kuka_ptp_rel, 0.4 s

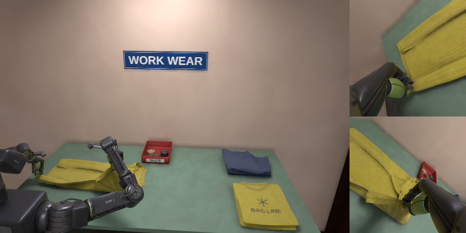R joints 69 45 -40 101 56 -99 37, 542 -260 175, -4 1 -100, 100 0 -4, 0, tips 15 38 125, 22 50 126, 6 49 126, -13 47 122, -28 49 109. L joints 92 44 -92 86 72 -71 46, 582 228 65, -18 1 -98, -98 -1 18, 0, tips 15 -37 126, 22 -51 126, 1 -50 126, -13 -47 121, -27 -49 109. Torso joints 334. Base. Camera -683 -701 994, 92 7 -37, 7 -100 0

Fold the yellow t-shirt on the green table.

R: PTP_REL {A1 -1.86, A2 2.49, A3 1.58, A4 6.93, A5 1.81, A6 -2.33, A7 3.74}
R: GRIP(0.4)
L: PTP_REL {A1 -0.08, A2 4.62, A3 0.30, A4 8.31, A5 -1.33, A6 -1.42, A7 3.60}
SET_base({forward 29.0, left -3.0, turn_left -0.09})
